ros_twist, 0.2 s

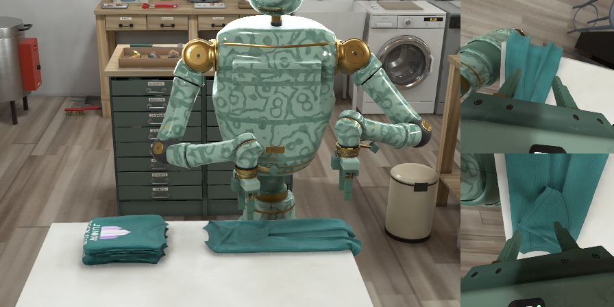R 281 -96 862, 0 0 -100, 95 32 0, 62. L 306 199 940, 0 0 -100, 100 4 0, 60. Base. Camera 2086 -177 1803, -92 2 -38, 2 100 1

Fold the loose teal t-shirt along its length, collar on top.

right_twist: {linear: {x: 0.000, y: 0.000, z: 0.000}, angular: {x: 0.00, y: 0.00, z: 0.00}}
right_gripper: {position: 0.062}
left_twist: {linear: {x: 0.000, y: 0.000, z: 0.000}, angular: {x: 0.00, y: 0.00, z: 0.00}}
left_gripper: {position: 0.060}
cmd_vel: {linear: {x: 0.000, y: 0.000}, angular: {z: -0.01}}
